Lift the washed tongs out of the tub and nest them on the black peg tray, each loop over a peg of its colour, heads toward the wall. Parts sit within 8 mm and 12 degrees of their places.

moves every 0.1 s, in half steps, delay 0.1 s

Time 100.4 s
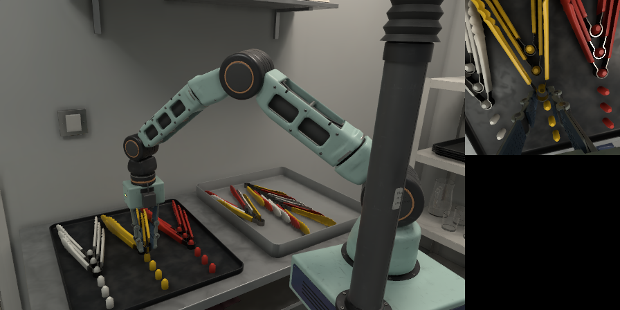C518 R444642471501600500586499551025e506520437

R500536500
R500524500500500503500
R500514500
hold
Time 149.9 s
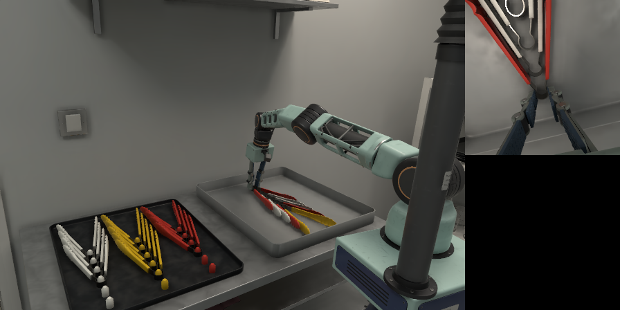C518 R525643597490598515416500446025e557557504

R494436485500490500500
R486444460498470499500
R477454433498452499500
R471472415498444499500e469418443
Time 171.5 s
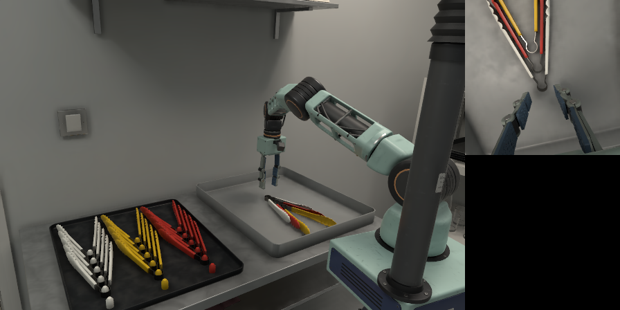C518 R539635578500600499416499446050e550540494

hold
hold
R498528499
R498556496
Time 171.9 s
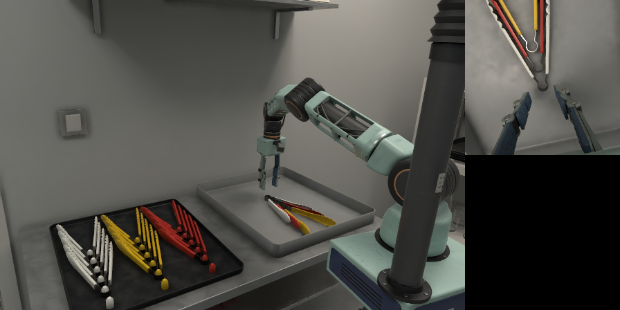C518 R538637578500600500416500446050e549541494

R500560497
R498544499
R500524500
hold
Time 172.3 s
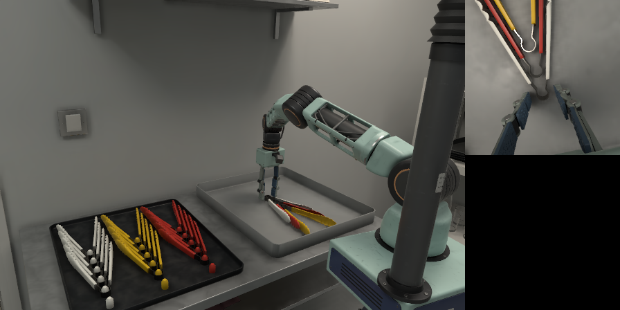C518 R538647577500600500416500446050e548546496

hold
hold
R500500500500500500460
R500500500500500500460
R500500500500500500460
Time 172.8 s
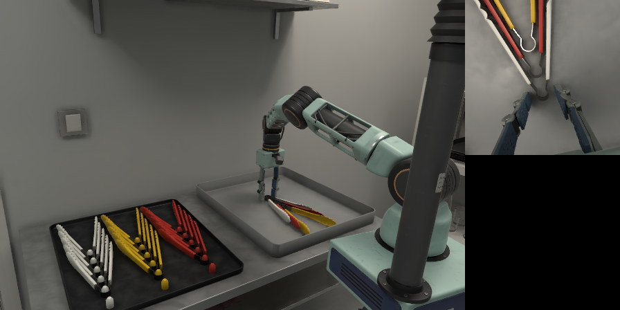C518 R538647577500600500416500446044e548546496

R500500500500500500460
R500500500500500500468
hold
hold
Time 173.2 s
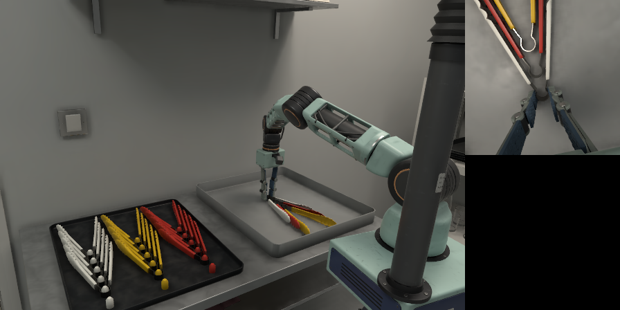C518 R538647577500600500416500446025e548546496

hold
hold
hold
R500478500
R498456499
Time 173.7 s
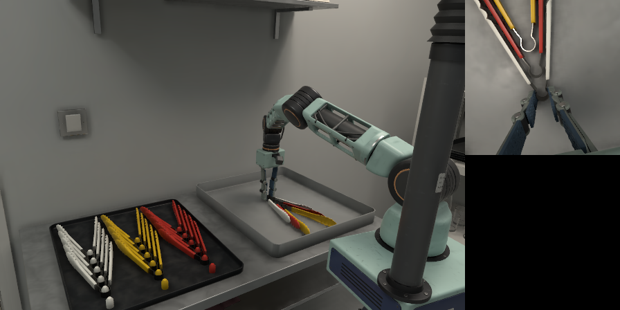C518 R538646577500600500416500446025e548545495

R497440495500498500500
R490440484500492500500e491464480
R470444458500476500500e474452459
R449454430498458499500e468440441
